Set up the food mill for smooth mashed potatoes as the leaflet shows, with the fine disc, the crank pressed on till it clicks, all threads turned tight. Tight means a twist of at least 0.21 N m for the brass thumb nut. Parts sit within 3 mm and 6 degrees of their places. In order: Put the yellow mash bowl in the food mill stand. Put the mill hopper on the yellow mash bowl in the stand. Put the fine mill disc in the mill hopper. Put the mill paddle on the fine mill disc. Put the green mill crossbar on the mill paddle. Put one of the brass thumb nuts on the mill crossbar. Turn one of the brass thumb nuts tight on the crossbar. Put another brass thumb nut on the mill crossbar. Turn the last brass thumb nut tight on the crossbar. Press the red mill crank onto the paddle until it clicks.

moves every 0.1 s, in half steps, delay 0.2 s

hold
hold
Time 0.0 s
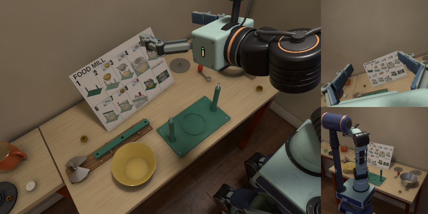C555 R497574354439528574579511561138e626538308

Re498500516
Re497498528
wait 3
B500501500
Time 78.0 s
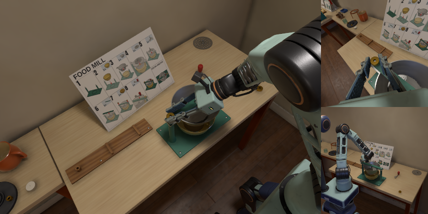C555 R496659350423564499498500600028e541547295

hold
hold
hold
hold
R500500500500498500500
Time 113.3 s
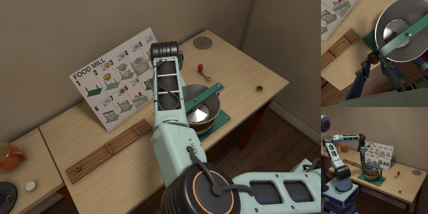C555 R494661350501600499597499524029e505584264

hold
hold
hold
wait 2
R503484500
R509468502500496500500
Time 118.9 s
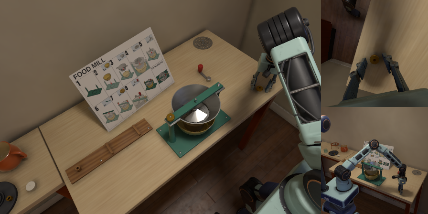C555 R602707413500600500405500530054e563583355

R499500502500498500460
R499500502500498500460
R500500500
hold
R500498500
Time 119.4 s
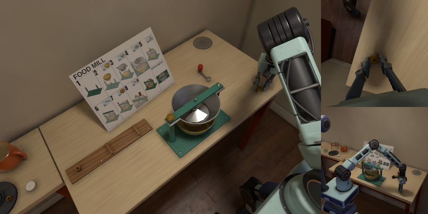C555 R602707414500600500404500529028e563583355

R500488500
R500478500
R500466500
R500462497
R501464498
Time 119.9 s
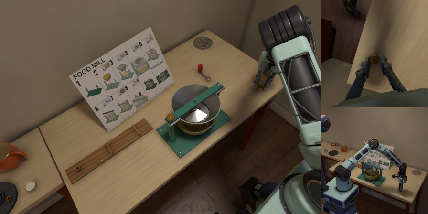C555 R602703414500600500404500529028e563581354

R501474498
R500486500
hold
hold
R492494497500488500500
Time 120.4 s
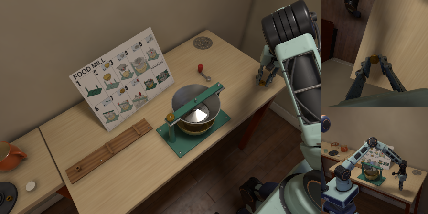C555 R602697413500600500404500529028e562578352

R482486491500470500500
R468476486500450500500e489472477
R460468483500434500500
R454464478498424499500
R449460475498414499500
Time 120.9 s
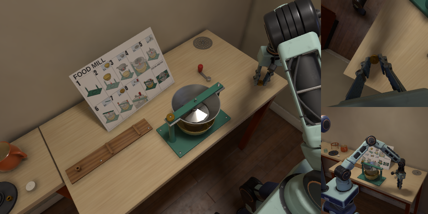C555 R596692411500600500400500495028e561572347

R445460474500412500500
R447460474500414500500
R449460475498412499500e501460458
R446458475498410499500e502464460
R446460475498414499500e507466460
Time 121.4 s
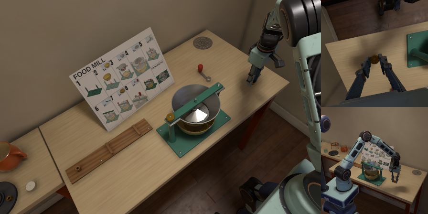C555 R581681404500600500436500423028e562559335

R448460477498414499500e510468463
R448460477500412500500e512470464
R446458475499412502500
R447460474498414499500
R449460475498414499500
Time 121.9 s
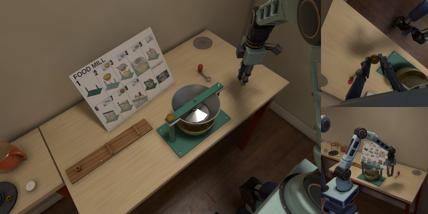C555 R567670397500600500514500401028e564550324

R448460477500412500500
R448460477500412500500
R447460474498412499500
R446460475498414499500
R451464479499422502500
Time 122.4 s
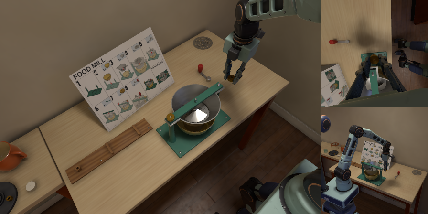C555 R552659391501600500583500444028e568544316

R457472481499430502500
R471494486500450500500
R483512493500472500500
R492512497499488502500
hold
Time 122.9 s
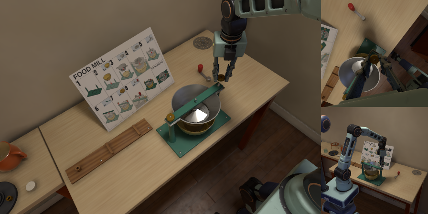C555 R543655386500600500600500495028e569543313

hold
hold
R500502500500494500500
R501504498498488499500
R501506498498484499500
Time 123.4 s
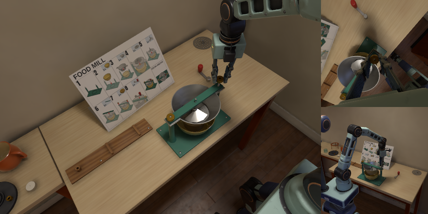C555 R542656386499600500600501498028e569543313

R498508499498482499500
R500510500498484499500
R500514500500488500500
R500516500500490500500e490502503
R500516500500492500500
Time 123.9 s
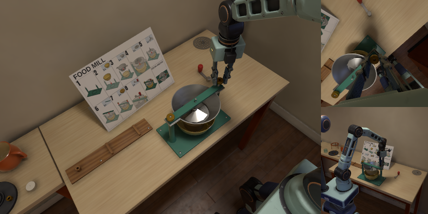C555 R542658386500600498599500513028e569544315

R500512500
hold
hold
R502502501500524500500
R502502501502550501500
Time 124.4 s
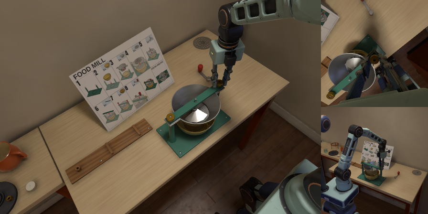C555 R542660386500600498599500516028e567544316

R502502501501578498500
R502502501500600500500
R502502501500610500500
R502502501501612498500
R502502501500612500500
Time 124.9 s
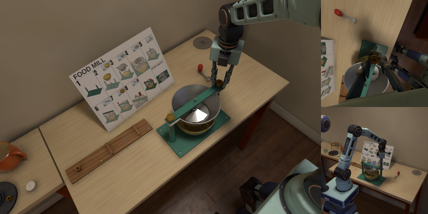C555 R542660386500600499583499444028e564544315

R502502501500610500500
R503502500500610500500e472506491
R503502500500610500500
R503502500498610499500
R503502500498612499500
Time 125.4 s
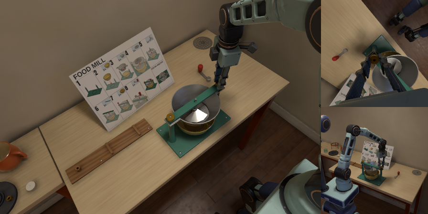C555 R542660386500600499494499400028e558545312

R502502497498612499500
R502502497498612499500
R502502497498610499500
R502502497498612499500e464512491
R501502496498610499500
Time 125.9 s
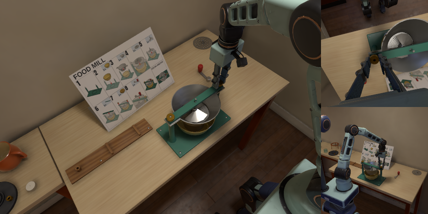C555 R542660386500600499410500456028e552547311

R501502496498610499500
R501502496498610499500
R501504496498610499500
R501504496498610499500e459520492
R499504494498612499500
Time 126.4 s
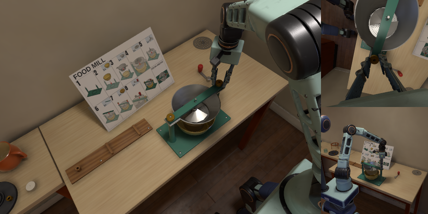C555 R543660386500600499411501545028e545549309

R499504494498612499500
R498504496500610500500
R498504496500610500500e454532491
R498504496498610499500
R498504496498612499500
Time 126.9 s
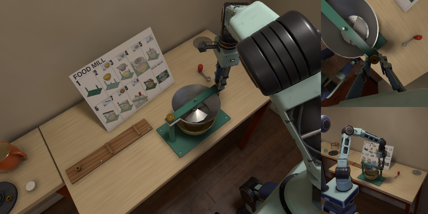C555 R543660386500600499494501600028e535554306

R498504496498612499500
R500504497498610499500
R500504497498610499500e457542498
R500504497498612499500
R500504497498606499500
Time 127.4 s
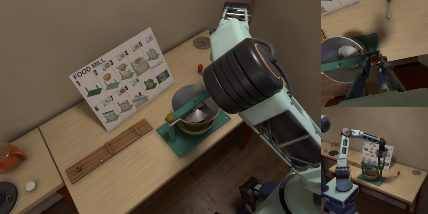C555 R543660386500600499589500546028e522566305

R500504497498588499500
R500504497498564499514
R501504498498534499500
hold
hold
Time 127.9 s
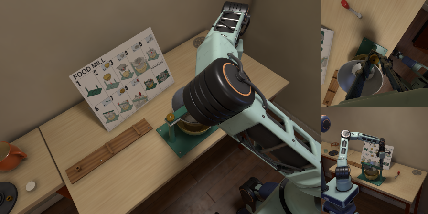C555 R543661386500600499598499478038e516573305

R500500500500496500500
R500500500500478500500
R498500499500454500500e508488499
R500500500500426500500
R500500500500404500500
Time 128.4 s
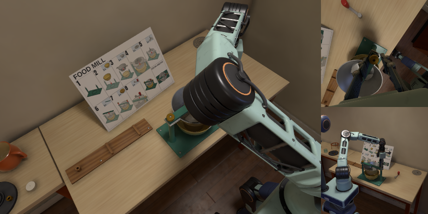C555 R543661386501600499600499495042e517571305

R500498500499394502500
R500498500499392502500e533464502
R499500502502392501500
R500500500502392501500
R500498500499394502500
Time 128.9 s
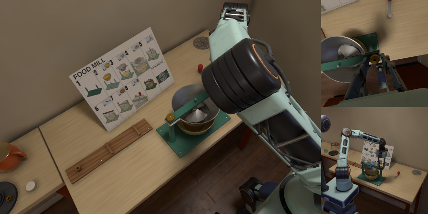C555 R542661386501600499562500579042e526562305

R500498500499392502500
R500500500500392500500e535476506
R500500500500394500500
R500500500500392500500
R502498501499394502500
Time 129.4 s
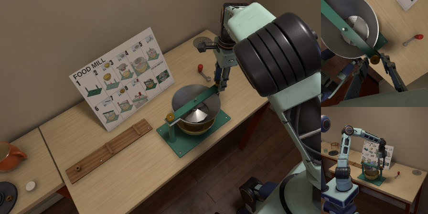C555 R542661386501600499466502594042e536554307

R500498500499396502500
R499500502500392500500
R500500500500394500500e528488506
R500500500499394502500
R500500500499394502500
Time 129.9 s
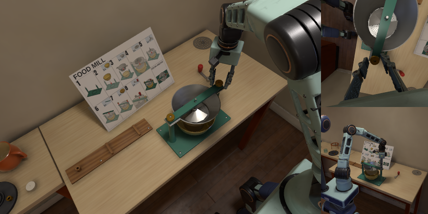C555 R543661386501600499402501522042e546549309

R502498501502392501500
R500498500502394501500
R500500500500394500500
R500502500498392499500e517496507
R500500500500394500500
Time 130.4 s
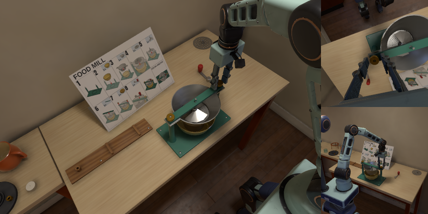C555 R543661386500600499430499429042e555546311

R498498499500394500500
R502500501500394500500
R500500500500394500500
R500500500500392500500
R500500500500394500500
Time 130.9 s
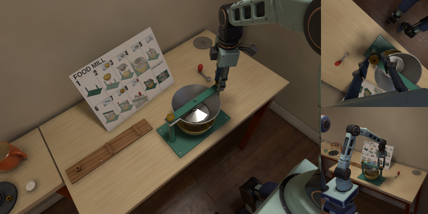C555 R543661386501600499523499403042e560545313

R500500500499392502500
R500500500497392500500e512500507
R500500500500394500500
R500500500500394500500
R502500501500400500500
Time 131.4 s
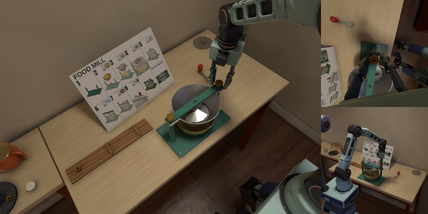C555 R542661386501600498594499466042e565544315

R500500500500438500500
R498500499500478500500
hold
hold
R500500500500500500460
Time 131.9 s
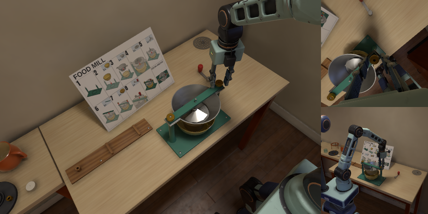C555 R543661386501600499599499514042e568544316

R500500500500500500460
R500500500500500500460
hold
hold
hold
R500500500500504500500
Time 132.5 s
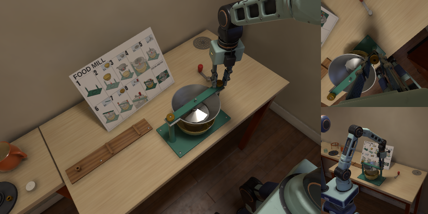C555 R542661386501600499599499514028e568544316

R500500500500524500500
R500500500500548500500
R500500500500576500500
R500500500500600500500
R500500500500608500500
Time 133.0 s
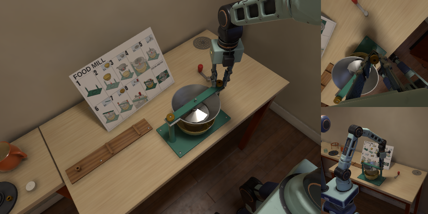C555 R542661386501600499599499489028e566544315

R500500500500610500500e477502491
R501500498500610500500
R501502498501612498500
R501502498501610498500
R501502498500610500500
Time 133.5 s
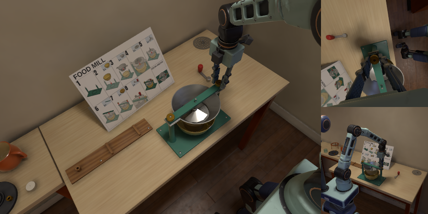C555 R542661386500600498543498410028e561545314

R501502498500612500500
R501502498501612498500e470506490
R501502498501610498500
R501502498500610500500
R502502497498610499500
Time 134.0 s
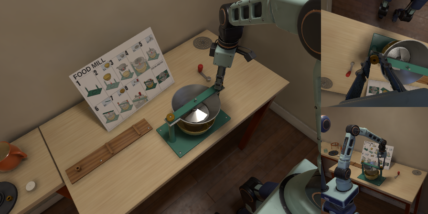C555 R542661386500600499444499417028e555546312

R502502497498610499500
R501502496498612499500e465512490
R501502496498610499500
R501502496498610499500
R501502496498610499500
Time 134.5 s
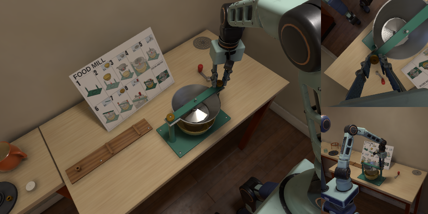C555 R543661386500600499400500507028e547549309

R501502496498612499500e457520491
R500502497498610499500
R500502497498610499500
R500502497498610499500
R500502497498612499500
